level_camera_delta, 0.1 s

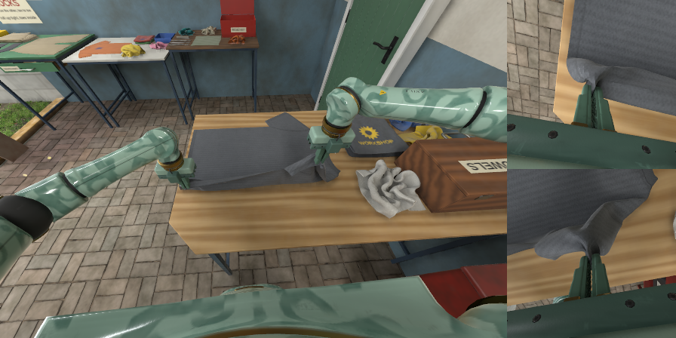R 216 417 364, 0 100 0, 100 0 5, 4. L -248 525 335, 0 100 -1, 100 0 6, 3. Base. Head -5 52. Camera 1402, 0 79 61, 100 0 0

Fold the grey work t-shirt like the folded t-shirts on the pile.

R498502527501500500499 L498501520500500500499 B500500500
